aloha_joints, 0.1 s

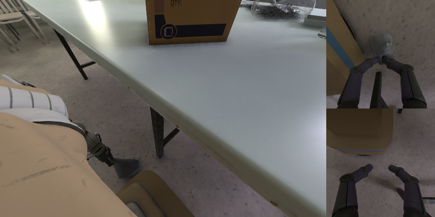R joints 34 120 -74 136 -20 18 105, 168 -383 433, 0 50 -87, 100 0 1, 37, tips 0 -27 146, 0 27 147. L joints -27 72 -29 116 -12 -32 -26, 115 402 216, 5 -9 -99, 30 95 -7, 2, tips 0 10 145, 0 -8 145. Torso joints 56. Head 45 50. Camera 179 54 911, 45 45 -77, 71 -71 0
[-0.474, 1.257, -0.502, 2.029, -0.206, -0.557, -0.456, 0.01, 0.000, 0.010, 0.145, 0.000, -0.008, 0.145, 0.600, 2.095, -1.297, 2.369, -0.341, 0.310, 1.826, 0.29, 0.000, -0.027, 0.146, 0.000, 0.027, 0.147, 0.056, 0.783, 0.871]

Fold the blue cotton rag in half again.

[-0.642, 1.528, -0.497, 2.173, -0.017, -0.476, -0.479, 0.00, 0.000, 0.000, 0.141, 0.000, 0.006, 0.138, 0.600, 2.096, -1.296, 2.369, -0.341, 0.311, 1.826, 0.29, 0.000, -0.028, 0.146, 0.000, 0.027, 0.147, 0.056, 0.783, 0.871]
